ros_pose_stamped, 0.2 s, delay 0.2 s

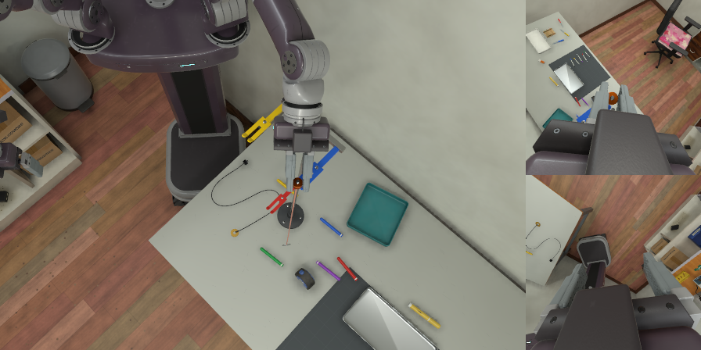R 468 -338 580, 0 0 -100, 0 -100 0, 94. L 616 324 826, 72 -6 -69, -8 -100 1, 18. Base. Camera 871 245 1605, -33 2 -94, 5 100 0
right_pose: {position: {x: 0.4677, y: -0.3377, z: 0.5798}, orientation: {x: -1.000, y: 0.000, z: 0.001, w: 0.000}}
right_gripper: {position: 0.0940}
left_pose: {position: {x: 0.6156, y: 0.3236, z: 0.8262}, orientation: {x: 0.919, y: -0.034, z: 0.393, w: 0.018}}
left_gripper: {position: 0.0184}
base: {forward: 0.0000, left: 0.0000, turn_left: 0.000}

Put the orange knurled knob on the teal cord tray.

right_pose: {position: {x: 0.4671, y: -0.3378, z: 0.5800}, orientation: {x: -1.000, y: 0.000, z: 0.000, w: 0.000}}
left_pose: {position: {x: 0.6351, y: 0.3249, z: 0.8336}, orientation: {x: 0.905, y: 0.025, z: 0.425, w: -0.007}}
left_gripper: {position: 0.0000}
base: {forward: 0.0001, left: 0.0001, turn_left: 0.000}
